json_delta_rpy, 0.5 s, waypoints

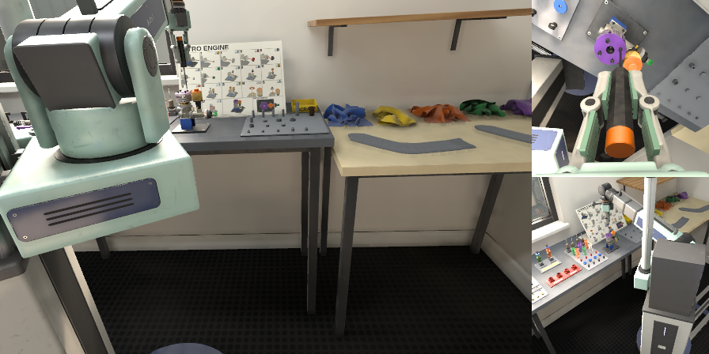R 302 532 1088, 0 0 -100, 99 15 0, 17. Base. Camera 68 -543 1161, 39 81 -44, 89 -45 -5

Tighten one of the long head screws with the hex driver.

{"arm": {"position": {"x": 0.0, "y": 0.2, "z": 0.6}, "rotation": {"roll": 0.0, "pitch": 0.0, "yaw": 78.6}, "grip": 0.00}}
